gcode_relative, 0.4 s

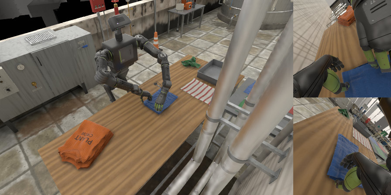R 420 -82 58, 2 0 -100, 18 98 0, 47, tips 14 16 124, 21 78 125, 3 78 125, -13 79 121, -27 81 110. L 572 -67 63, -1 -1 -100, -21 98 0, 47, tips 15 -15 124, 21 -78 125, 4 -78 126, -13 -79 122, -27 -81 109. Base. Camera 1228 -813 1113, -54 49 -68, 70 71 -4

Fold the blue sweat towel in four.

T1 G91 G1 X1.4 Y3.2 Z-4.9 A0.0 B0.3 C2.5 S47.6
T2 G91 G1 X4.7 Y-9.4 Z-6.9 A0.1 B0.0 C-2.6 S47.8
